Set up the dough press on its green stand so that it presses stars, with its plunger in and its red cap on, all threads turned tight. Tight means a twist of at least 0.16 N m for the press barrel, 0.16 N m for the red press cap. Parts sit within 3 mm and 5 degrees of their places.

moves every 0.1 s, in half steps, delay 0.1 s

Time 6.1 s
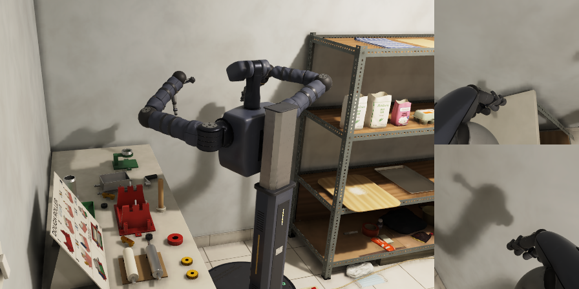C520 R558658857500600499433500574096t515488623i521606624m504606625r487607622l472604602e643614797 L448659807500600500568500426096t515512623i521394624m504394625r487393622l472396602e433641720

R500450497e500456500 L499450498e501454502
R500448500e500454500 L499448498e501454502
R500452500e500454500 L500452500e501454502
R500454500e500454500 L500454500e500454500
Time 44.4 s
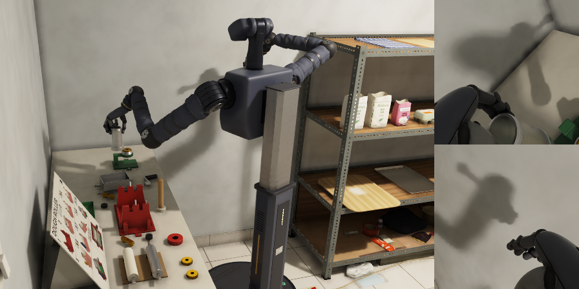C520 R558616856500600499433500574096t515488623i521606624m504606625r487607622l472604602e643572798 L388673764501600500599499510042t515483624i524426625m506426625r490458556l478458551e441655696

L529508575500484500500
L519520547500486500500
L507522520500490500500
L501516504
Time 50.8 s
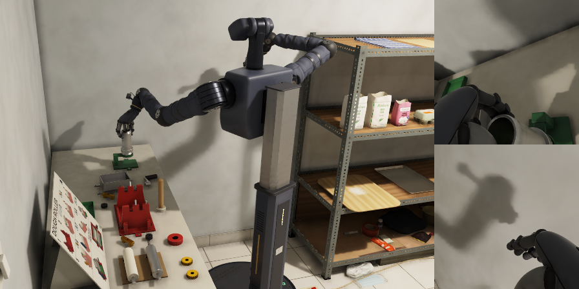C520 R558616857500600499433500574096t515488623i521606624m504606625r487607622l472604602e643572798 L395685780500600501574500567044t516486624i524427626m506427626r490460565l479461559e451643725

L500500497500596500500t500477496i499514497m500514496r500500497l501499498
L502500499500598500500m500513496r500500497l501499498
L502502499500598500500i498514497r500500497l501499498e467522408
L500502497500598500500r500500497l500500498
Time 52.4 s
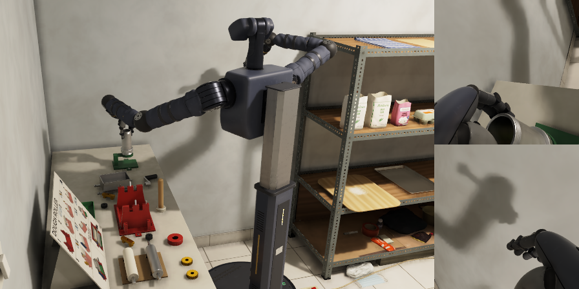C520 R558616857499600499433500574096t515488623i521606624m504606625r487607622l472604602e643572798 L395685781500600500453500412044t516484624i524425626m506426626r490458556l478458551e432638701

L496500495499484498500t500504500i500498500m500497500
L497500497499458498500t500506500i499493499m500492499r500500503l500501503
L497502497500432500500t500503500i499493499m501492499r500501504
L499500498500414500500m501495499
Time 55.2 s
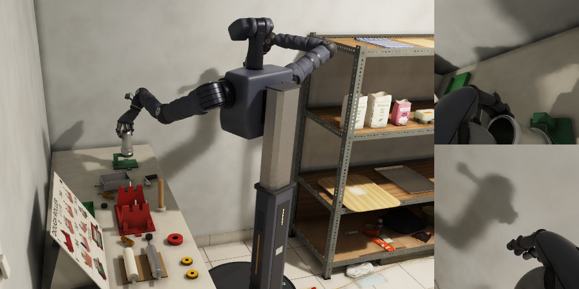C520 R558616856500600499433500574096t515488623i521606624m504606625r487607622l472604602e643572798 L395685780500600500570500572044t515486624i523427625m506427625r490460565l478461559e451641727

L500500497500592500500r500500497
L500500497502596499500t500477495i499513497m499513496r500500497l501500498
L502502499502598499500r500500497l500500498
L502502499500598500500r500500497l500500498e466514409
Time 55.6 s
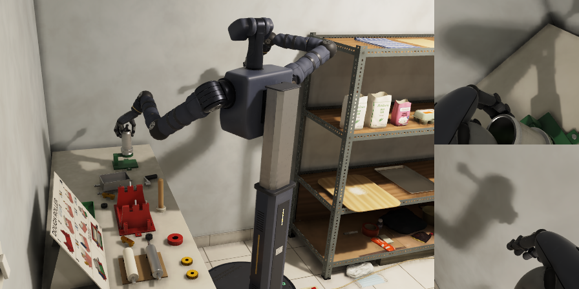C520 R558616856500600499433500574096t515488623i521606624m504606625r487607622l472604602e643572798 L395685780500600500599500516042t517485624i524428625m507428625r490460562l479460556e446653709

L502500496500598500500
L502502496500598497500t498477496r500499497l500499498
L501502494500598497500
L501500494502596499500
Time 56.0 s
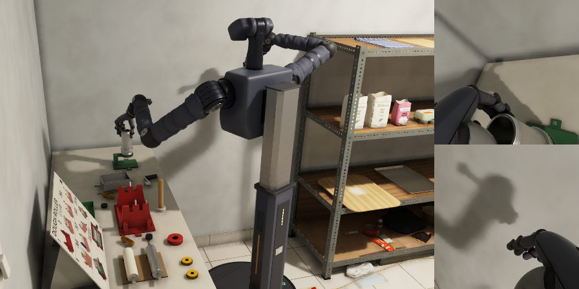C520 R558616857500600499433500574096t515488623i521606624m504606625r487607622l472604602e643572798 L395685781500600500583500444042t517484624i524427625m506427625r490460559l479460553e439654691

L499502493502596499500t498479496m500514496r499499499l500499499
L496502493500594500500
L496502493499594498500
L495502494499594498500r500499499l500500499
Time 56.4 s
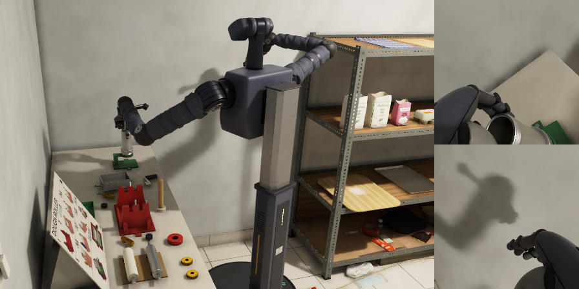C520 R558616857500600499433500574096t515488623i521606624m504606625r487607622l472604602e644572798 L395685781499600500525500403042t515484624i524427625m506426626r490458557l478459552e433649686

L494502492500592497500t500485497i499510498m500511497
L494500492500578497500t500496500i500503500m500503500l501500500
L493500495499556498500t500501500i500499500m500499500r500501501l500500501
L495500494500528500500t500502500i500498500m500498500
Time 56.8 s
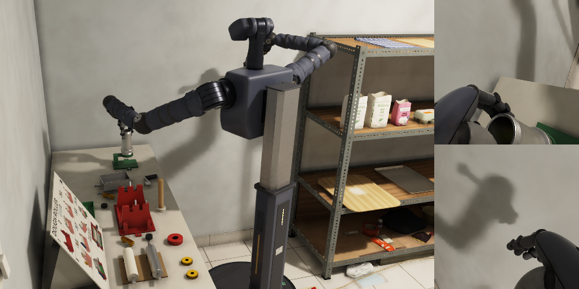C520 R558616857499600499433500574096t515488623i521606624m504606625r487607622l472604602e644572797 L396685781500600500459500409043t516484624i524426625m507426626r490458556l478459551e431639699

L495500494500504500500t499503500i500498500m500497500
L496502495497476500500t499504500i500496500m500496500
L497502497497450500500t499504500i499494500m500493499r500501504l501501503
L499500498500428500500i499494500
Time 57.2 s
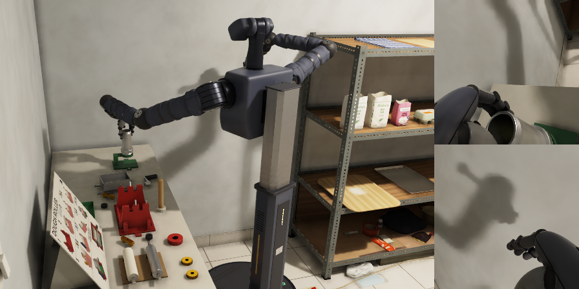C520 R558616857500600499433500574096t515488623i521606624m504606625r487607622l472604602e643572798 L395686780500600500455500411051t516487624i524421626m507421626r490459557l478459552e431638700

L500498500502414499500i499496499m500497499l501502505
L503498500502408499500i500499500m500501500r500499504
L503498500500406500500i500501500m500501500l500501504
L501500502500406500500r500499503l500500502
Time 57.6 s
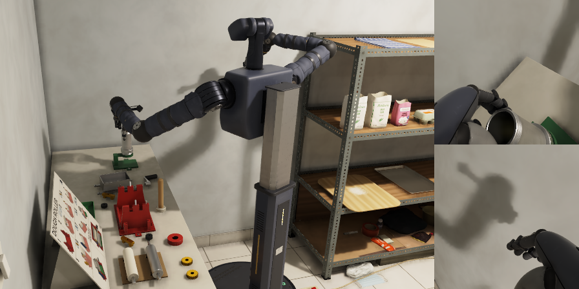C520 R558616856500600499433500574096t515488623i521606624m504606625r487607622l472604602e643572798 L395686780500600499514499401059t515490624i523416625m507416625r490460562l479461557e432647686

L503500503500404500500r500500502l500500502
L500500503500402500500
L498500501500400500500r500501501
L500500500500400500500
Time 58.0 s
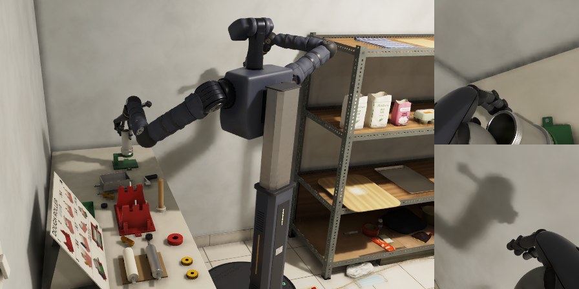C520 R558616856500600499433500574096t515488623i521606624m504606625r487607622l472604602e643572798 L395686780500600500576500435058t515490624i523417626m507417625r490459565l478461560e436652688

L501498502500400500500
L501498502499402498500
L501500502497402500500
L500500500497400500500
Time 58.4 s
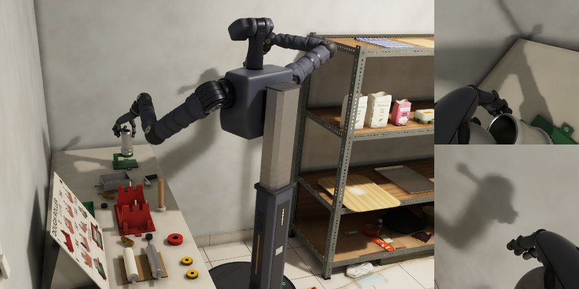C520 R558616856500600499433500574096t515488623i521606624m504606625r487607622l472604602e643572798 L395685780500600502600500503058t515490624i523417626m507417625r490460566l478461560e444654704

L501500502499402498500t500497500i500503500m500503500
L503500500499418498500t500495500i500505500m500505500
L503500500497438500500m500505500
L502500499497466500500t500495500i500505500m500505500
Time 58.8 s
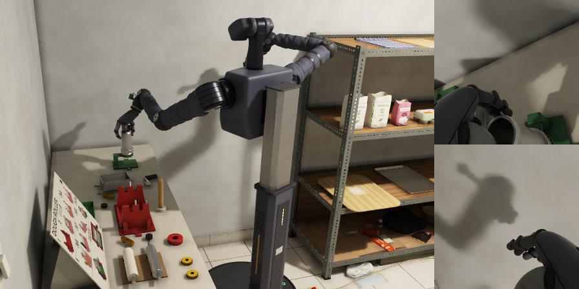C520 R558616857500600499433500574096t515488623i521606624m504606625r487607622l472604602e643572798 L395686780500600501575499567053t515488624i523419626m506419625r490460566l478461560e450643724

L502498499499488498500t500501500i500505500m500505500
Li500505500m500505500
Li500505500m500505500
L500500500500504500500i500505500m500505500
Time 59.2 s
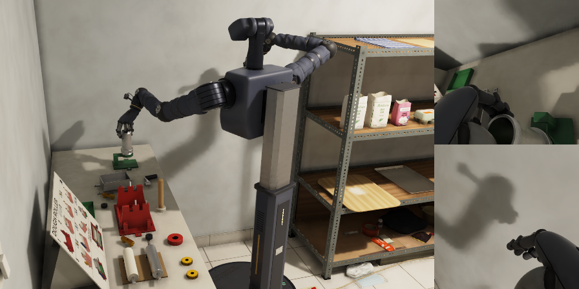C520 R558616856500600499433500574096t515488623i521606624m504606625r487607622l472604602e643572798 L395685780500600500563500578047t515487624i523425626m506425625r490460566l478461560e452637730

L500500500500522500500t501499500i500501500m500501500e490526472
L501500502500544500500t501490499i500504499m500503499l501500499
L500502500500568500500t501481497i499508498m500507497r500500497l501500497
L500502500502588499500t501476496i499512497m500511496
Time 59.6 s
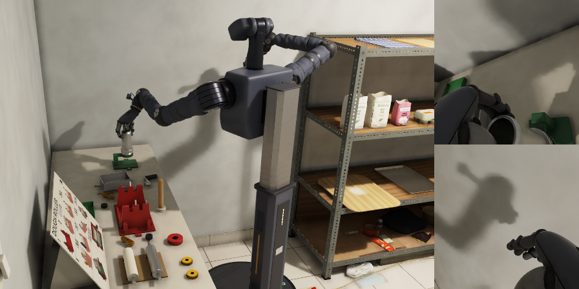C520 R558616857500600499433500574096t515488623i521606624m504606625r487607622l472604602e643572798 L395685780500600500575500566045t515487624i524427626m506427626r490460566l479461560e450643724

L502500499502596499500r500500497l501500497
L502500499500598500500t500476495i499513497m499513496r500500497l501500497e466532403
L502500499500598500500
L500500497500598500500r500500497l500500498
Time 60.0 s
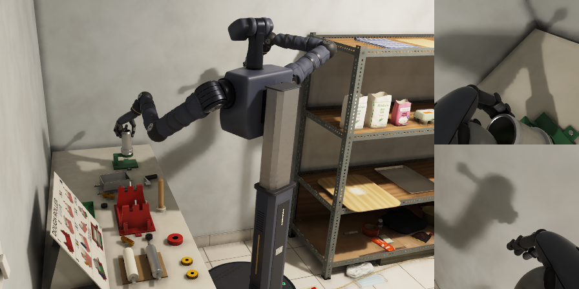C520 R558616856500600499433500574096t515488623i521606624m504606625r487607622l472604602e643572798 L395686780500600500600500503042t516485624i524428625m506428625r490460562l479461556e444653705

L500500497502598499500t499478496i498514497r500499497l500500498
L502500496502598499500
L501500494502598499500r500499498l500499498
L501500494502596499500
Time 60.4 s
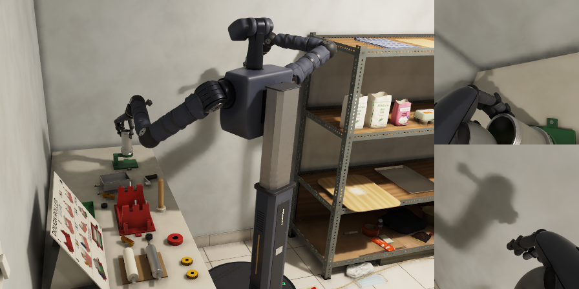C520 R558616857500600499433500574096t515488623i521606624m504606625r487607622l472604602e643572798 L395686781500600500575500434042t516484624i524427625m506427625r490459558l479461553e437653689

L498500494500594497500
L498500494499594498500t499479496r499499499l500499499
L496500493500592500500
L496500493502592499500t499481496i498514497m501513496
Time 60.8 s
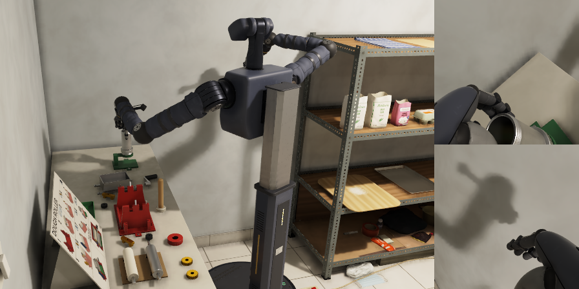C520 R558616857500600499433500574096t515488623i521606624m504606625r487607622l472604602e644572797 L395686781500600499512499401042t515484624i524427626m505427625r490459557l479460552e432647687

L495500494500582497500t500491499i499506499m500506499
L495500494499564498500t501500500i500499500m499500500r501501501l500501500
L495500494500538500500t500502500i500498500m499499500
L495500494499514498500t499503500i500498500m500498500
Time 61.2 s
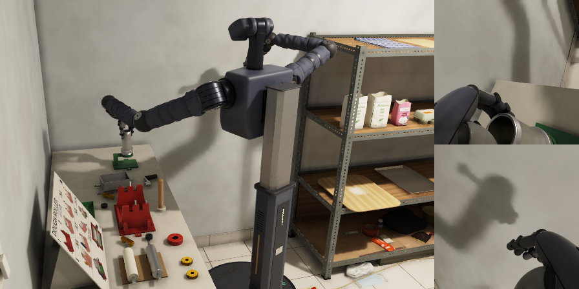C520 R558616857500600499433500574096t515488623i521606624m504606625r487607622l472604602e643572798 L395686781500600500454500411044t516484624i524425626m505426626r490459557l478459551e431638700

L496500495497486500500t499504500i500498500m500497500
L497500497497462500500t500506500i500493499m501493499r500501502l500500503
L497500497500438500500t500503500i499493499m501493499r499501504l501501503
L499500498502418499500i499494499l501501506
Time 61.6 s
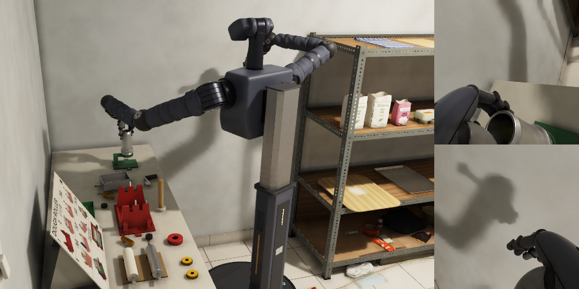C520 R558616857500600499433500574096t515488623i521606624m504606625r487607622l472604602e643572798 L395686780500600499460499408053t515488624i525420626m505420626r491460558l478460552e431639698

L503500500502410499500i499499500m500499500r499499505
L504498502500408500500i500502500r500499504e519542463
L503498503500404500500m500501500r500499503l500500502
L503498503502402499500r500500502
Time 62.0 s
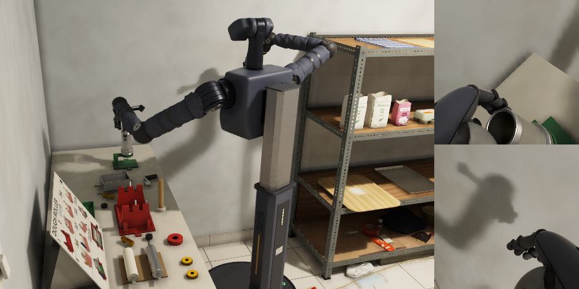C520 R558616856500600499433500574096t515488623i521606624m504606625r487607622l472604602e643572798 L395686779500600499523499403059t515490624i523416625m506416625r490460564l479461558e433648686

L500500500500402500500l500500501
L500500500500402500500
L501500502500402500500
L500500503499400498500
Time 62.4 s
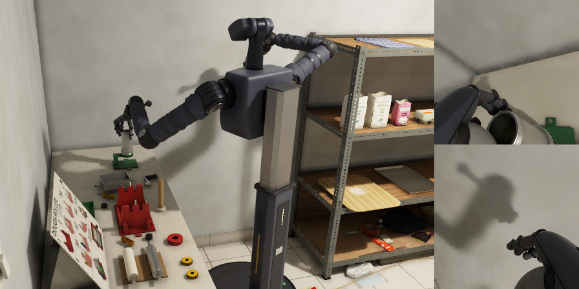C520 R558616856500600499433500574096t515488623i521606624m504606625r487607622l472604602e643572798 L395686780500600501583500444058t515490624i524417625m506417625r490460566l478461559e439655690

L500500503497400500500
L501500502497402500500e527476592
L503500500499402498500
L502500499499400498500
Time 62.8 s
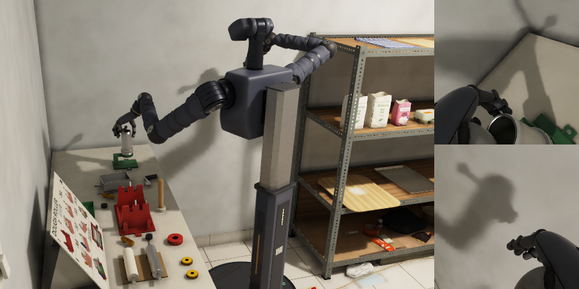C520 R558616856500600499433500574096t515488623i521606624m504606625r487607622l472604602e643572798 L395686780500600501599500514058t515490624i524417625m506417625r490460566l478461559e445654707

L503500500497410500500t500495500i500506500m500505500
L503498500497430500500
L503498500499454498500t500495500m500505500
L502500499499480498500t500501500i500505500m500505500
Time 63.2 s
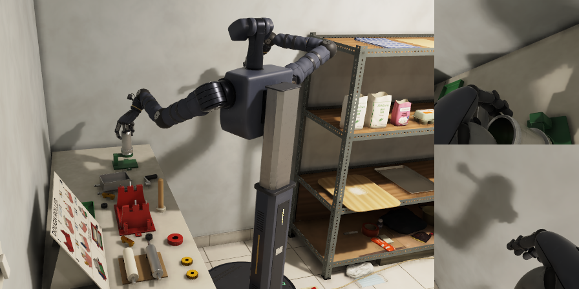C520 R558616857500600499433500574096t515488623i521606624m504606625r487607622l472604602e643572798 L395686780499600501570500571051t515487624i524422625m506420625r490460566l478461559e451642726

Lm500505500
Li500504500m500505500
Li500504500m500504500
L500500500500512500500m500505500
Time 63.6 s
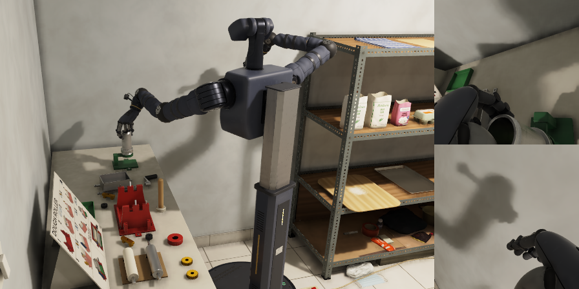C520 R558616856500600499433500574096t515488623i521606624m504606625r487607622l472604602e643572798 L395686780500600500563500577047t515488624i524426625m506426625r490460566l478461559e452638730

L501500502500534500500t500495500i500501500m500501500e488538461
L501500502500560500500t501486498i499505499m500505498r500500498l500500498
L500500500500582500500t501478497i499509498m500509497r500500497l501500497
L500500500502594499500t501477496i499511498m500511496
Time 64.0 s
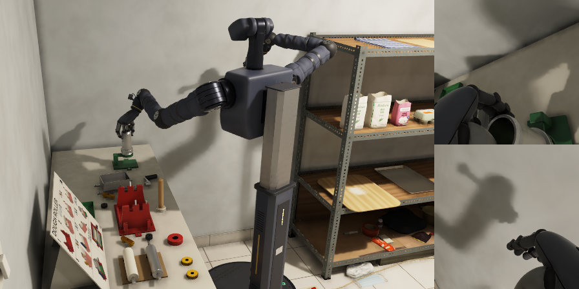C520 R558616857500600499433500574096t515488623i521606624m504606625r487607622l472604602e643572798 L395686780500600500580500559044t515486624i524427625m506427625r490460565l478461559e449645722

L500500500502596499500t501476496i499513498m500512497r500500497l501499497
L500500500500598500500r500500497e466522406
L502500499500598500500i498514497m500512496l501499498
L500502497502598499500m500513496r500499497l500500498
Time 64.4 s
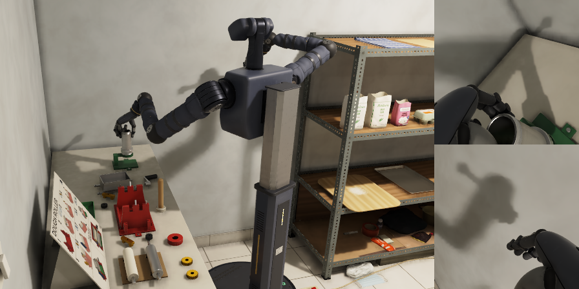C520 R558616856500600499433500574096t515488623i521606624m504606625r487607622l472604602e643572798 L395686780500600500600500491042t516485624i524427626m506428625r490460561l479460555e443654702

L500502497502598499500
L502500496502598499500t499478496r500499497l500500498
L502502496500598497500
L499502496500596497500
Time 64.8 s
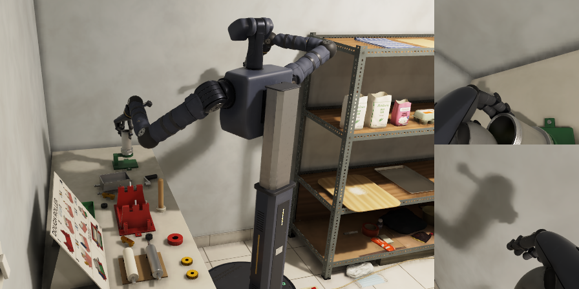C520 R558616857500600499433500574096t515488623i521606624m504606625r487607622l472604602e643572798 L395686781500600500567500426042t516484624i524426626m506427626r490459558l479460553e437653687

L501500494500594497500r500499499l500499499
L498502494500592500500
L498502494500592500500
L496500493499586498500t500487498i499509498m500509497
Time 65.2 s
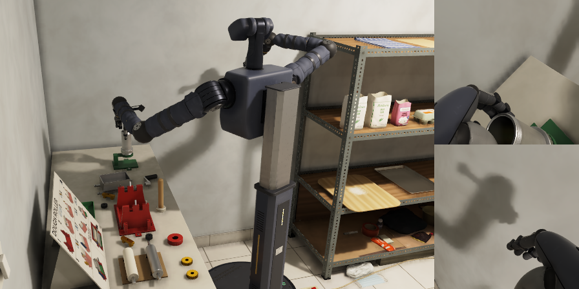C520 R558616857500600499433500574096t515488623i521606624m504606625r487607622l472604602e644572798 L395686781499600500502500400042t515484625i524427626m506427626r490458557l478459551e432646688

L495502494499572498500t500498500i500501500m500502500
L495500494499550498500t500501500i500499500m500499500
L498500494499524498500t499503500i500498500m500498500
L498502494499498498500t499504500i500498500m500497500
